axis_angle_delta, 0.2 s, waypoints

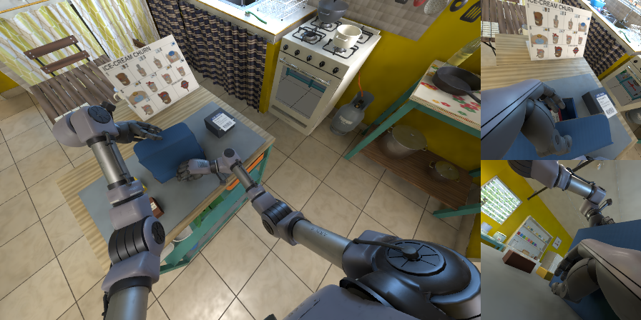R 575 56 49, 20 81 -55, 24 50 83, 12, tips 15 34 124, 22 60 125, 5 60 126, -12 61 121, -31 62 109. L 690 41 242, -28 -73 -62, -88 -6 47, 50, tips 11 -14 122, 23 -78 126, 5 -79 125, -14 -78 121, -34 -78 110. Base. Camera 215 -33 725, 41 -24 -88, -51 -86 0

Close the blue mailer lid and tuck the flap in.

right position: 0.0 0.0 0.0; gripper: 1.2; thumb: 0.0 0.0 0.0; index: 0.0 0.0 0.0; middle: 0.0 0.0 0.0; ring: 0.0 0.0 0.0; little: 0.0 -0.1 0.0
left position: -0.4 0.0 3.0; rotation: 0.16 -0.97 -0.17 8.6; gripper: 6.4; thumb: 0.3 0.7 0.2; index: 0.1 -0.6 -0.1; middle: 0.0 -0.5 0.0; ring: -0.1 -0.8 0.0; little: -0.1 -0.5 0.0
base: 0.0 0.0 0.0
